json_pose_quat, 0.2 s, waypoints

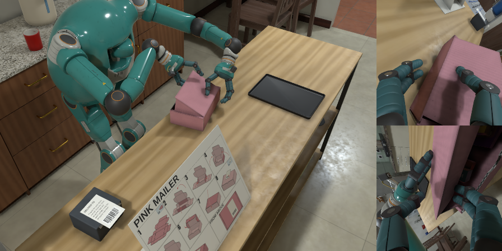R 485 60 117, 70 34 -62, -56 -28 -78, 56, tips 0 -37 145, 12 37 146, -12 35 146. L 599 41 79, 7 -80 -60, -74 -44 50, 65, tips 0 42 145, 12 -40 146, -12 -40 146. Base. Camera 1074 -1046 995, -36 64 -68, 87 49 0
{"right": {"position": [0.485, 0.060, 0.117], "rotation": [0.366, -0.767, 0.474, -0.231], "gripper": 0.056, "thumb": [0.000, -0.037, 0.145], "index": [0.012, 0.037, 0.146], "middle": [-0.012, 0.035, 0.146]}, "left": {"position": [0.599, 0.041, 0.079], "rotation": [0.395, 0.823, -0.350, 0.211], "gripper": 0.065, "thumb": [0.000, 0.042, 0.145], "index": [0.012, -0.040, 0.146], "middle": [-0.012, -0.040, 0.146]}, "base": [0.000, 0.000, 0.000]}

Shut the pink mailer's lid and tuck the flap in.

{"right": {"position": [0.483, 0.060, 0.117], "rotation": [0.367, -0.769, 0.471, -0.230], "gripper": 0.053, "index": [0.012, 0.031, 0.146], "middle": [-0.012, 0.036, 0.146]}, "left": {"position": [0.596, 0.040, 0.073], "rotation": [0.388, 0.823, -0.357, 0.211], "gripper": 0.066, "index": [0.012, -0.041, 0.146], "middle": [-0.012, -0.041, 0.146]}}
